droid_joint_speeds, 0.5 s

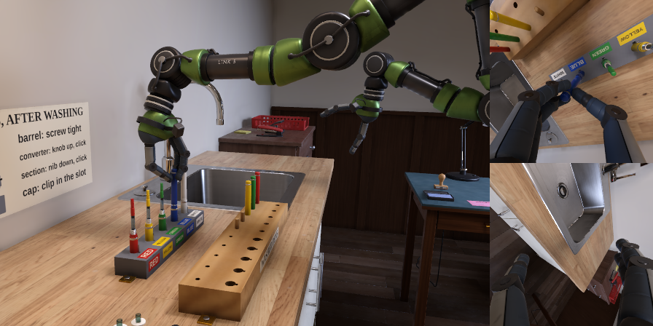R joints 20 -22 137 0 -109 2, 393 -339 201, 67 -27 -70, 64 -27 72, 126, tips 0 -75 146, 12 74 147, -12 74 147. L joints -4 46 41 -21 -76 -117, 722 185 145, -16 -23 -96, 54 80 -28, 0, tips 0 9 144, 12 -9 146, -12 -8 146. Torso joints 830. Base. Camera 306 1034 365, 27 -94 -20, -96 -28 2

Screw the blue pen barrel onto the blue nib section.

[0.00, 0.00, 0.00, 0.00, 0.00, 0.00, 0.00, 0.000, 0.000, 0.000, 0.000, 0.000, 0.000, 0.000, 0.000, 0.000, 0.01, -0.02, 0.03, 0.47, 0.26, -1.30, 1.00, 0.000, 0.000, 0.000, 0.000, 0.000, 0.000, 0.000, 0.000, 0.000, 0.000, 0.000, 0.000, 0.000]
